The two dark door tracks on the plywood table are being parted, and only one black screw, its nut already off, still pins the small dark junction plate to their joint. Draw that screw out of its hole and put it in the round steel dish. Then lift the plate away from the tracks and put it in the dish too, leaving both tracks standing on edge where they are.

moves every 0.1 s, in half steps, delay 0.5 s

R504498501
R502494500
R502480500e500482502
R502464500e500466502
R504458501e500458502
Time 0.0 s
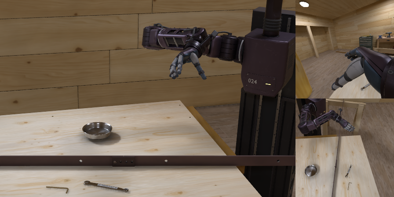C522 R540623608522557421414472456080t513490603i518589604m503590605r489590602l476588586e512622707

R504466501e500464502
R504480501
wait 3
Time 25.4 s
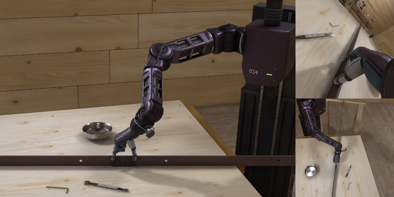C522 R486710629500600504400500496044t514500606i513577607m505537557r492535551l482534546e518635690

Ri500505498
Rt500498499r500500501l500500501
hold
Rr500500501
Ri500503499
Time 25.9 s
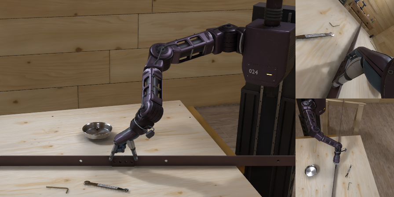C522 R486710629500600504400500496057t513492604i513586605m505537562r491534554l482533549e518635689

hold
hold
hold
hold
hold
hold
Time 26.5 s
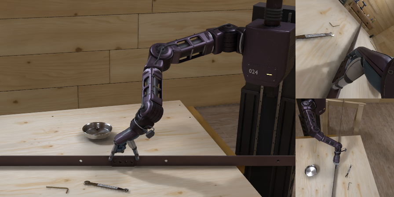C522 R486710629500600504400500496059t513490603i513586605m505537562r491534555l482533550e518635689

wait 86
R502498502
R501498504
R501498506
R501498506
hold
R501498504
hold
hold
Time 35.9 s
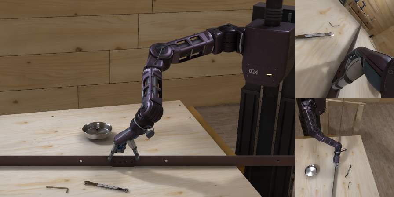C522 R486710629500600504400500496060t513490603i513588604m505537562r491534555l482533550e518635690

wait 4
R504498502
Rt499500500
Rt498499499
Rt498499499
Ri500502499
Rt498500499
Rt498502500
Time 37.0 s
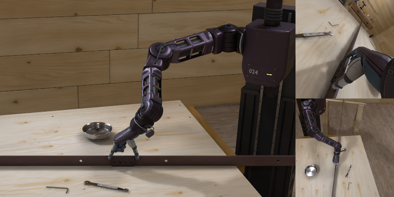C522 R486710630500600504400500496060t514490603i513588604m505537562r491534555l482533550e517635691

Rt499512503i499500500
hold
Rt499511502
Rt499503500i500496501
Rt499504500i500493502m500500498r500500499l500500499
Ri500492502m500500497r500500498l501500498
Rt499507501i500492502
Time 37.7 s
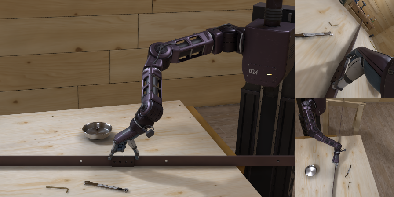C522 R486710630500600504400500496057t513492603i513587604m505537562r491534555l482533550e517635691

Rm500500497r500500498l501500498
hold
Ri499494502m500500498r500500498
hold
hold
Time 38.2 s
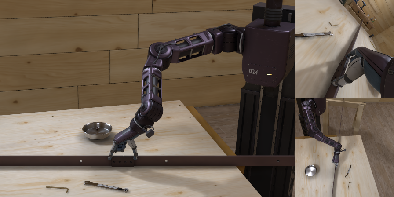C522 R486710630500600504400500496052t514497604i513587605m505537561r491534554l482533549e517635691

Rl500501499
hold
R502498500
R502496500
R502494498
R502492498
R502492496
hold
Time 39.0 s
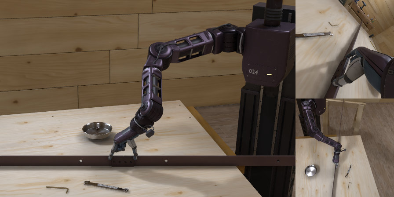C522 R486709630500600504400500496052t514497604i513586605m505537557r491534551l482534546e517635691

R502496498
R502498498
R502500498
R502504500t500503500
R502504502
R504504502
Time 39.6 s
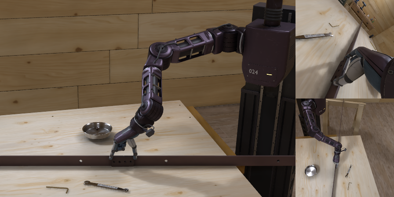C522 R486709630500600504400500495047t513500605i513582606m505537557r491534551l482534546e518635690

Ri500499500
Rt499501500
R502500500t499501500
Rt499502500i500499500
hold
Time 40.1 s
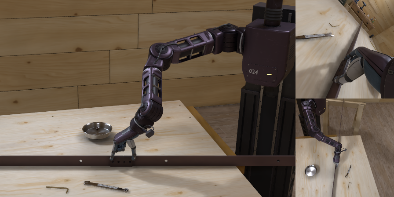C522 R486709629500600504400500496042t514504605i513580606m505537557r491534551l482534546e518635690

Ri500499500
Ri500499500
Rt499500500
R500498500t499494500i500504499m500500502r500500501l500500501
R498498500t499487499i500509498m500500504r500500502
R496498499t499485498i499510497m500500505
R498498500t499488498r500500502l500500501
R500498500t500494499i500503499r500500502l500500501
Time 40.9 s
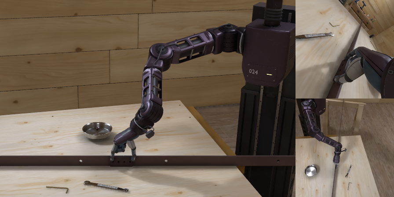C522 R486710629500600504400500496039t514506605i513578606m505537557r491534551l482534546e518635690

Rl500500501
Rr500500502l500500501
Rl500500501
hold
hold
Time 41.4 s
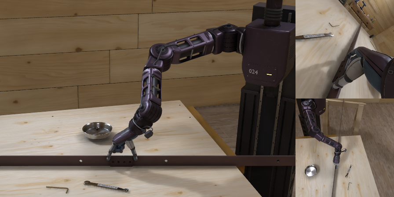C522 R485710629500600504400500496061t513489603i513589604m505537563r492534554l482534548e518636689

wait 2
R500498502
R498498504500502500500
R499498506
R501498506
R501498506
hold
R501498504
hold
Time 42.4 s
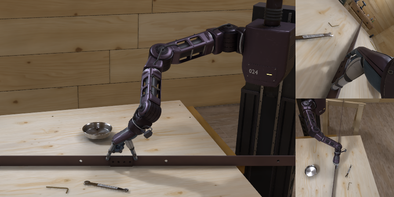C522 R484710629500600504400500496061t513489603i513589604m505537563r492534556l481534549e518636689

hold
hold
hold
Rt499505502i499490502l501499501
hold
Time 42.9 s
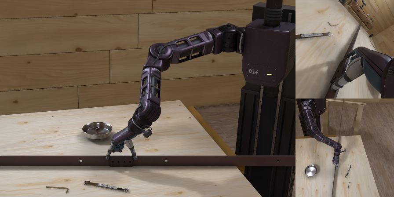C522 R484710630500600504400500497061t513489603i513589604m505537563r492534556l481534549e518635691

hold
Rt499502501i499498501
Rt499504501i500496501m500500498r500500498l500500499
Rm500500497l500500498
Rr500500497
Rm500500498l500500498
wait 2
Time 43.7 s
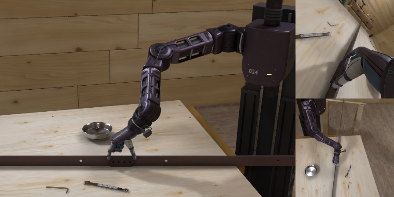C522 R484710630500600504400500497056t513491604i513583605m505537563r492534556l482533550e518635691

R506498501
R508498499
R514498500
R518498498
R518498498
R518498498
R520498499
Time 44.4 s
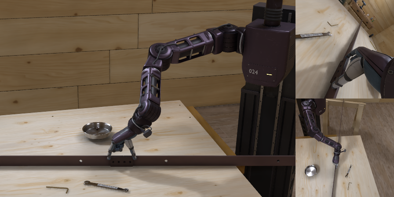C522 R484710630500600504400500497055t513492604i513583605m505537559r492534553l482533547e518635691

R520498499
R520498499
R518498498t501504501m500500499r500501499
R514500500
R510500499
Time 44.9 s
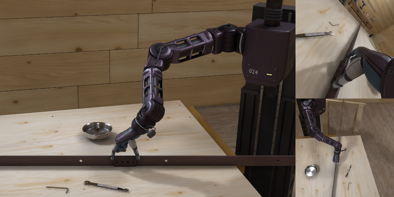C522 R488710630500600504400500497055t513492604i513583605m505537559r492534553l482533547e518635690

hold
R506498501
hold
hold
hold
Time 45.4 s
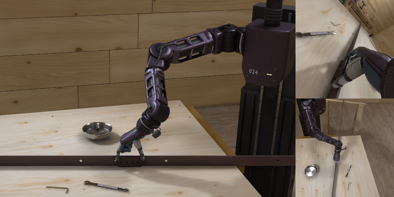C522 R492710630500600504400500497055t513492604i513583605m506537558r492535552l482533547e518635690

Rt500501500i500498500
Rt500501500i500500501
Rt500498500i500502500
Rt500496499i500504499
Ri500505498m500500501r500500501l500500501
Rt500498500m500500502r500500502
Ri500503499m500500503
Rt499501500i500501500m500500503r500500502l500500501
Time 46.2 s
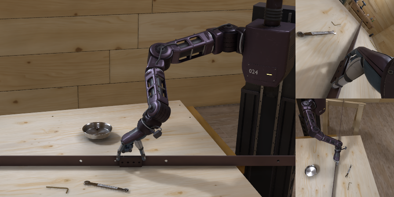C522 R492710629500600504400500497056t513492604i513584605m506537558r492535552l482533547e518635690

Rl500500501
Rl500500501
Rr500499501l501500501
hold
hold
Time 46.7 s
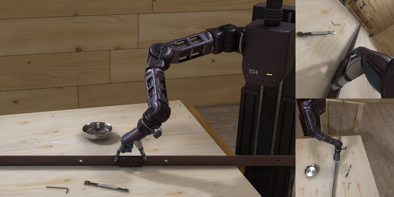C522 R492710629500600504400500497062t513488603i513590603m506537561r492535554l482533548e518635690

R502498502l500500501
hold
R502498502
R504498502
hold
R502498502
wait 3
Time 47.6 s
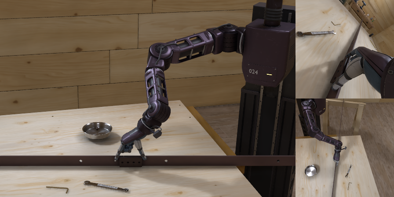C522 R492710630500600504400500497061t512489603i513590604m505537562r492534555l482533550e518635690

Rt500507502i500495502
hold
Rt501504501
Rt501501501i500497501
Rt500505502i500492502m500500499r500500499l500500498
Rt500506502m500500497r500500497
Rl501500498
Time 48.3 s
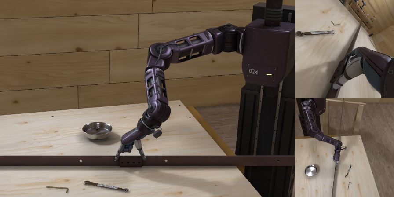C522 R492710630500600504400500497057t512492604i513587605m505537562r492534555l482533550e517635691

Rm500500497l501500498
Rm500500497r500500498
Rr500500498l500500498
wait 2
Rt500506501m500500499r500501499l500501499
hold
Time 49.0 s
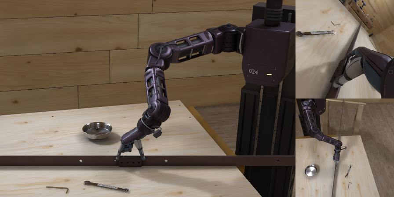C522 R492710630500600504400500497055t512493604i513585605m506537559r492534553l483533548e517635691

Rm500500499r500501499l500501499
Ri500493502m500500499r500501499l500501499
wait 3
R502496500
R502494498
R502490496
R503486494e501490496
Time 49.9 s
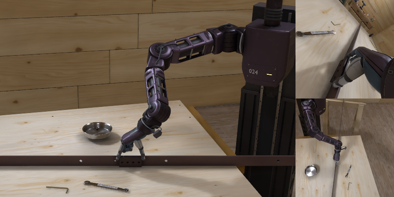C522 R492710630500600504400500497054t513493604i513585605m506537555r492535549l482535545e517635691

R503484494t499507502i500495501e501488496
R503486494e501492496
Rt499508502i500495501e500498498
Rt501506501i500496500
R502498500
hold
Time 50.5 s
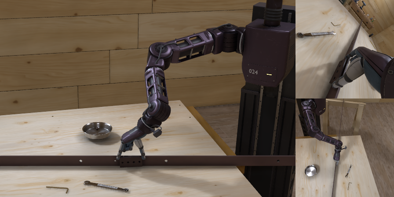C522 R492708629500600504400500497054t513493604i513583606m506537555r492535549l482535545e518634690

hold
hold
R504502501500500502500
R506502501499500506500
R508504501499500510500
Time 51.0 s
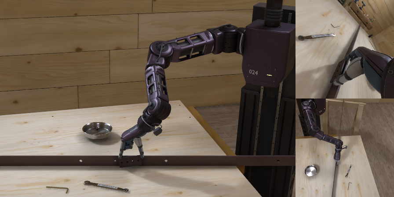C522 R492706628500600504400500497046t512498605i513576607m506537555r492535549l482535545e518633690

R508504501499498510500
R508504501500498512500
R508504501500500512500
R508504501e505498491
R506504501499500506500e505492489
R504502501499500506500e505490489
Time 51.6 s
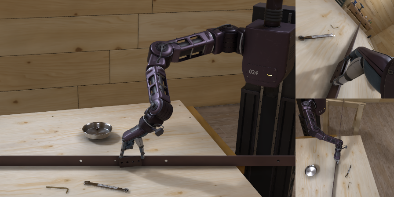C522 R493707628495600503400495497045t513498605i513575607m506537555r492535549l482535545e518634689

R504502501e503494492
hold
hold
hold
R502498502
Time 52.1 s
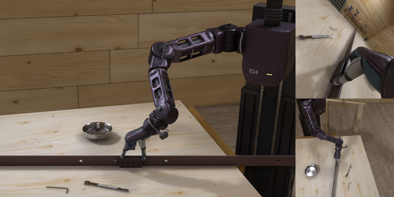C522 R494708629487599503401487496045t513498605i512575607m506537555r492535549l482535545e519633687

Rt500499500i500504499m500500501r500500501l500499501
R502496500t500494499i500510498m500500505l501498502
R502496500t500491498i500514497m500499506r500497504l500499502
Ri500514496m500500505r500499505l501498503
R502496500i500507498m500500503
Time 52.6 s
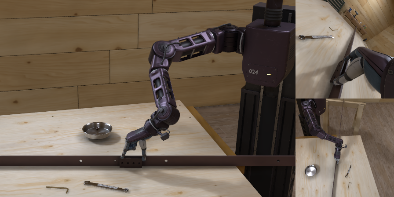C522 R494708629486599503401486496044t513499605i512575607m506537555r492535549l482535545e519632686

hold
Rl500500501
hold
hold
Rl500501501
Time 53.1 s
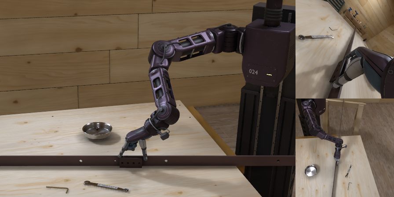C522 R494708629486599503401486496058t513490604i512587605m506536561r492533554l482532548e519632687

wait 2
R500500502500500498500
R496500501499502496500
R494502501497502492500
R494504501498502488500
R496506501498502486500
R498506502498502488500
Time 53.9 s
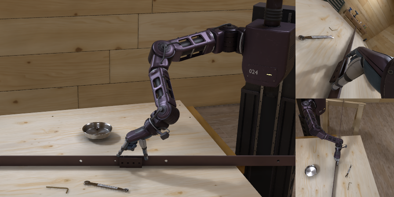C522 R494707629486599503401487496060t513489603i512589604m506536562r492534555l482533550e519632687

R500504502497502490500
R502502502497500492500
R502500502499500496500
hold
R502498500
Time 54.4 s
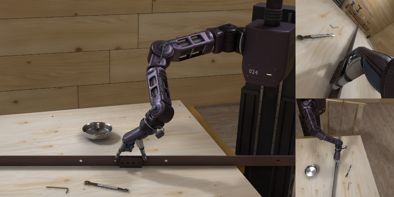C522 R492709629496600501400496498060t513489603i512589604m506536562r492534555l482533550e518633689

hold
hold
hold
hold
hold
Rt500505501i500495501
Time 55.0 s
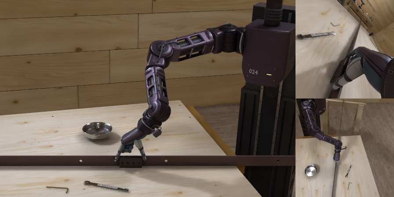C522 R492709629500600500400500498057t513492604i512586605m506536562r492534555l482533550e518633689

hold
Rt500507501i500496501
Rt500503501i500496501
Rt500507502i500493502
Rt500510502i501487502m500500498r500500498l500500498
Rt500515502i501485502m500500497
Rr500500497l501500498
Ri500487502m500500497l501501498
Rm500500497r500500498
Rr500500498l500500498
hold
